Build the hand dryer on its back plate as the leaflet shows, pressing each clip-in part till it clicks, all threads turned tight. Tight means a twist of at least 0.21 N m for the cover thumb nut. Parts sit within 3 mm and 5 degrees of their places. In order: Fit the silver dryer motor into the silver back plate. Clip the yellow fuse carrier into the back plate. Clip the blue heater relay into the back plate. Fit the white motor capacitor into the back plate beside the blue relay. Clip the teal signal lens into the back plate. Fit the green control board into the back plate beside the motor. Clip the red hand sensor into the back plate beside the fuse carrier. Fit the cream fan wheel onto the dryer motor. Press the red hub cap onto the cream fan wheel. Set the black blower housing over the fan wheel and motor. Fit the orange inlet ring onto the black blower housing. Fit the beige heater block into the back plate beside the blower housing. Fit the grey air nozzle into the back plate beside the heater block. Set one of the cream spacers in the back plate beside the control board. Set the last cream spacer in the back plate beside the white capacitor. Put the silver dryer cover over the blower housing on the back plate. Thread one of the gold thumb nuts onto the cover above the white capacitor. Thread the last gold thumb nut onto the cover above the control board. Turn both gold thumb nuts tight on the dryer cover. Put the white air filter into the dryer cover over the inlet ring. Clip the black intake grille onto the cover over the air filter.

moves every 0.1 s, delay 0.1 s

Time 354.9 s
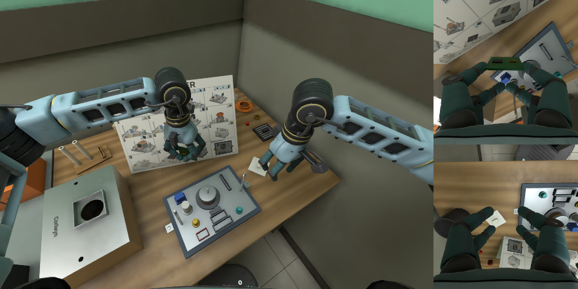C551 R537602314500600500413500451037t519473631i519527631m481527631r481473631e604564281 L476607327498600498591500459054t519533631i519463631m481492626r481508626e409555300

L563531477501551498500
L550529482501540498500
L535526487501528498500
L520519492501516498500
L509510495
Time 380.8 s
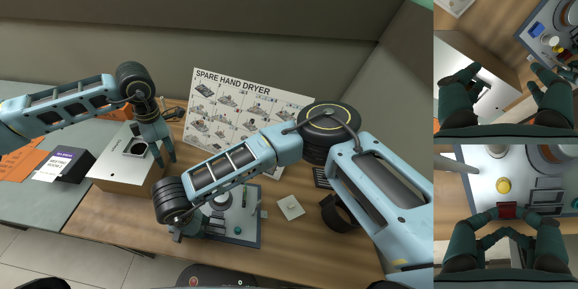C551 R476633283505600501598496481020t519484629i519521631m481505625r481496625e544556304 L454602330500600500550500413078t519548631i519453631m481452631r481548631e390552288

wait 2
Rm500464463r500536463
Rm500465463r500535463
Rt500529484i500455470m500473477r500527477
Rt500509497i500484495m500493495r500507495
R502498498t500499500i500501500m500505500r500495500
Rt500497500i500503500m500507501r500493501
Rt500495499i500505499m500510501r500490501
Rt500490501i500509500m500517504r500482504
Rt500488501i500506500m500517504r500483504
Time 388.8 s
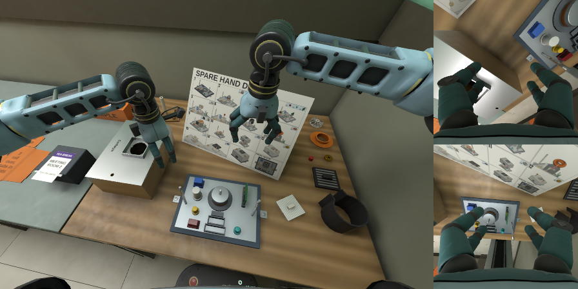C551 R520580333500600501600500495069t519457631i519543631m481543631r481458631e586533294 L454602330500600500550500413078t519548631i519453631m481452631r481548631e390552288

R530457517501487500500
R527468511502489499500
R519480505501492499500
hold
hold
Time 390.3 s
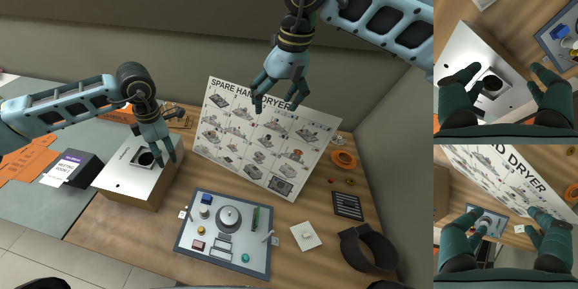C551 R531566339500600502599500511069t519457631i519543631m481543631r481458631e588529291 L454602330500600499550500413078t519548631i519453631m481452631r481548631e390552287

B532500525
B519500515
hold
hold
hold
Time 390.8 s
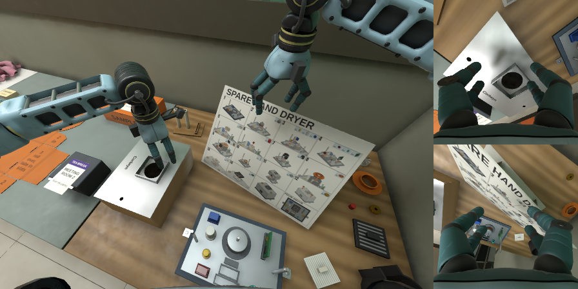C551 R531565338500600502599500511069t519457631i519543631m481543631r481458631e589529290 L454602329500600500550500413078t519548631i519453631m481452631r481548631e390552287

hold
hold
hold
hold
hold
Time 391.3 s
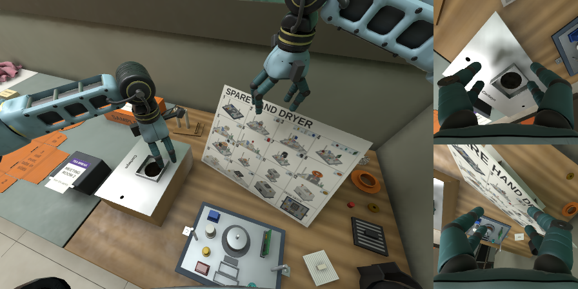C551 R531566339500600502599500511069t519457631i519543631m481543631r481458631e589529291 L454602330500600499550500413078t519548631i519453631m481452631r481548631e390552288

R514498506500497500500
R528498517500495500500
R544500526500492500500
R554502529500491500500
R559505528500490500500
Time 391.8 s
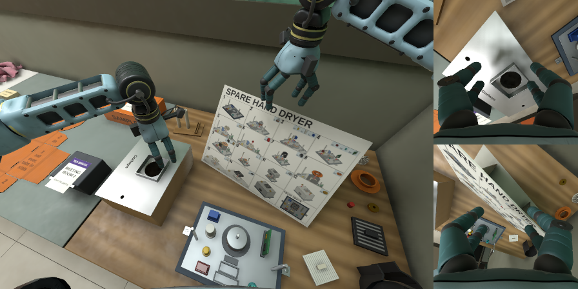C551 R541565346500600501598500518069t519457631i519543631m481543631r481458631e591531290 L454602330500600500550500413078t519548631i519453631m481452631r481548631e390552288

R562509525501491500500
R562513522501491500500
R563518519501491499500
R563522515500491499500
R562526512500492499500
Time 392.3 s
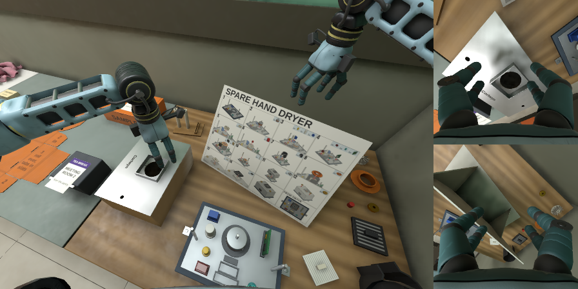C551 R566571355499600501595501531069t519457631i519543631m481543631r481458631e598536287 L454602330500600500550500413078t519548631i519453631m481452631r481548631e390552288

R561529508500493499500
R559532505501494500500
R558535502501494499500
R557537500501494499500
R556539498500494499500
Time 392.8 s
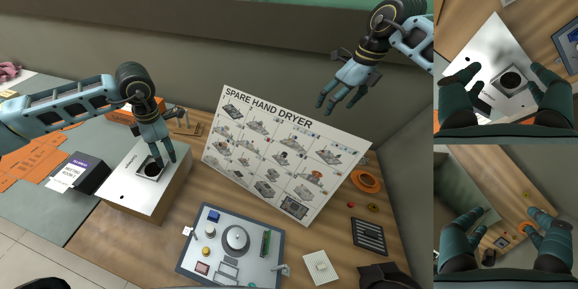C551 R590584358499600501592500539069t519457631i519543631m481543631r481458631e604542282 L453602330500600500550500413078t519548631i519453631m481452631r481548631e390552288

R554540495500495499500e510513492
R552542493500496499500e509512491
R551543491500496499500
R550544490500496499500
R548545488
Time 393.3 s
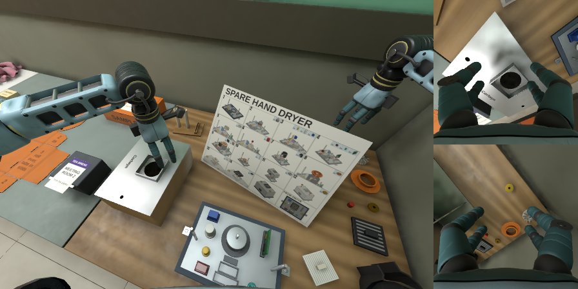C551 R611601356499600500589500545069t519457631i519543631m481543631r481458631e607547278 L453601330500600500550500413078t519548631i519453631m481452631r481548631e390552288

R547547487500497500500
R545548485
R543549484500498499500
R539548484500498499500
R531542486
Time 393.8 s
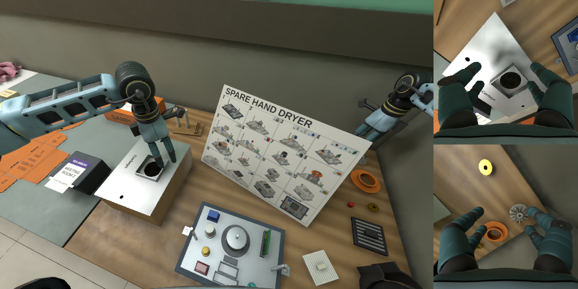C551 R629620350499600500588501548069t519457631i519543631m481543631r481458631e608554277 L453601330500600500550500413078t519548631i519453631m481452631r481548631e390552288

R523534489
R513521493
R506511495 L499500499
R501503497501500499500
R499500498
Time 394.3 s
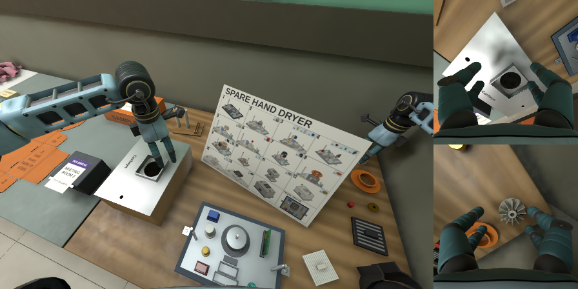C551 R635630348499600500587501549069t519457631i519543631m481543631r481457631e607558278 L453602330500600500550500413078t519548631i519453631m481452631r481548631e390552288

hold
hold
R492497502498496498500
R485494504495492497500
R478490501491490494500
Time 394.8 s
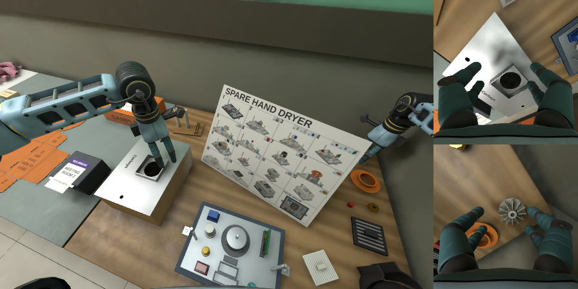C551 R633629348501600499586500552069t519457631i519543631m481543631r481457631e607558278 L453602330500600500550500413078t519548631i519453631m481452631r481548631e389552288

R477486494489492493500
R479485489489495492500
R485486486490498493500
R491490489
hold
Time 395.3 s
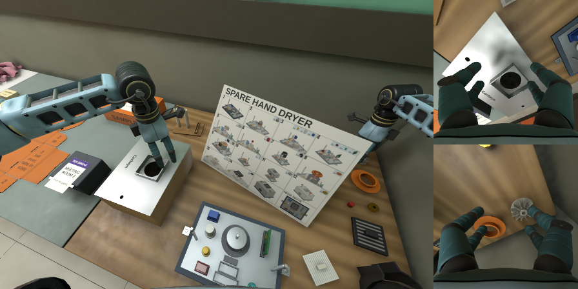C551 R627625345511598486581499558069t519457631i519543631m481543631r481457631e607555279 L454602330500600500550500413078t519548631i519453631m481452631r481548631e390552288

hold
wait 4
R498499498
hold
R498498498
hold
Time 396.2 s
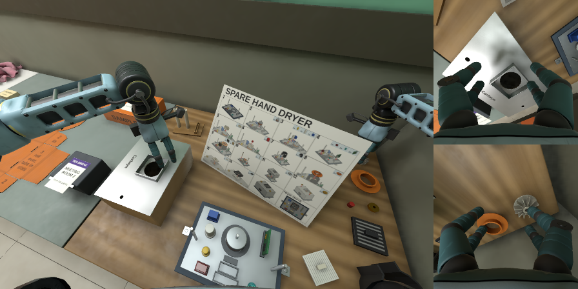C551 R626624344511598485582500558069t519457631i519543631m481543631r481457631e607555278 L454602330500600500550500413078t519548631i519453631m481452631r481548631e390552288

hold
R499499499
hold
B499498504
B496494514
B494490524
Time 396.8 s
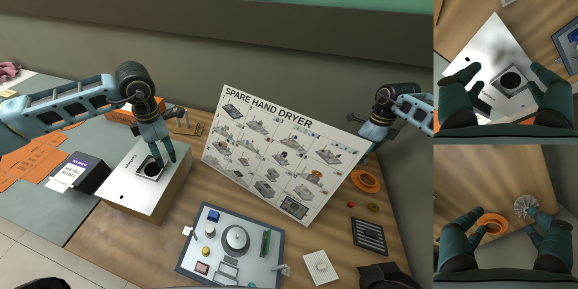C551 R626624344511598484582500558069t519457631i519543631m481543631r481457631e607555279 L454602330500600500550500413078t519548631i519453631m481452631r481548631e390552287

B494491523
hold
hold
hold
hold
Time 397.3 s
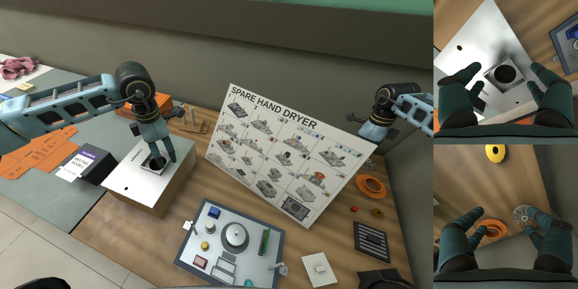C550 R626624345511598485582500558069t519457631i519543631m481543631r481457631e607555279 L453601330500600500550500413078t519548631i519453631m481452631r481548631e389552289

hold
R500499498500500500500
R500499498
hold
hold
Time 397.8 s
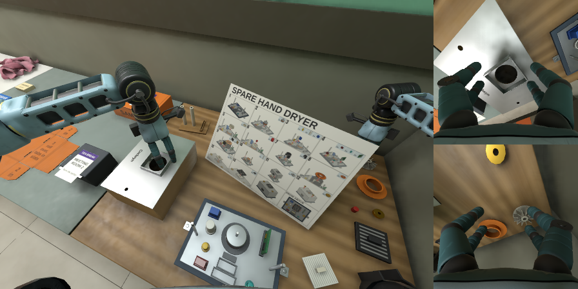C551 R626624345511598484582500558069t519457631i519543631m481543631r481457631e607555279 L453601330500600500550500413078t519548631i519453631m481452631r481548631e390552288

R511501496501495501500
R524503494502490502500
R537507492506486504500
R542510493509486507500
R535512497511491509500
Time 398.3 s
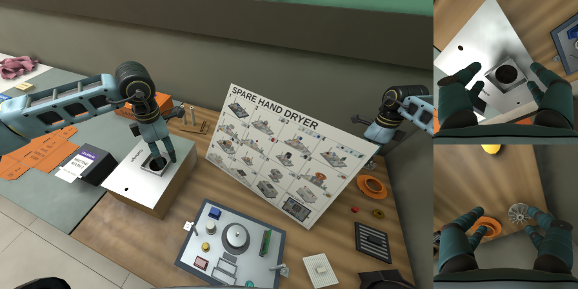C551 R634626343510599488575500566069t519457631i519543631m481543631r481457631e609556276 L454602330500600500550500413078t519548631i519453631m481452631r481548631e390552288

R524512500511497509500
R512509501508501506500
R504504501
R501500500502501501500
R499499499
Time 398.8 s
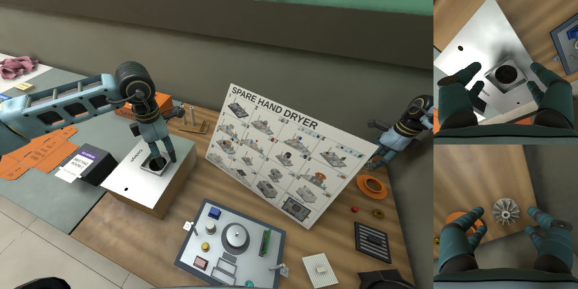C551 R642630344500600500573500569069t519457631i519543631m481543631r481457631e609558276 L453602330500600500550500413078t519548631i519453631m481452631r481548631e390552288

hold
hold
R498507498
R498516498
R498521498
R498520498
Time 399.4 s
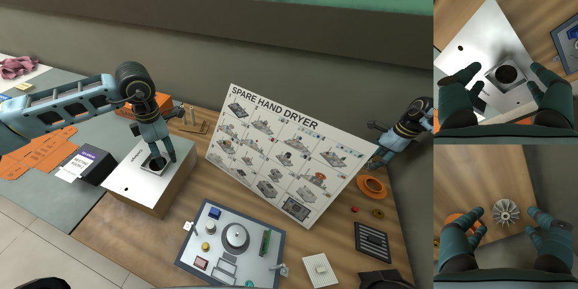C551 R642633344500600500573500569069t519457631i519543631m481543631r481457631e608560277 L453602330500600500550500413078t519548631i519453631m481452631r481548631e390552288

R498513498
hold
hold
hold
hold
